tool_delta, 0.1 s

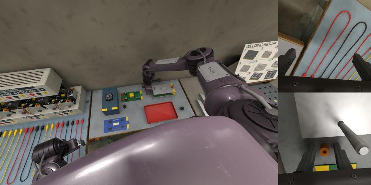R 66 731 468, 0 100 0, 17 0 -99, 35. L -355 615 23, -18 98 3, -83 -13 -55, 110. Base. Camera 747, 0 85 53, 100 0 0

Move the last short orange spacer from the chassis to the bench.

R500500485 L500500500 B500500500
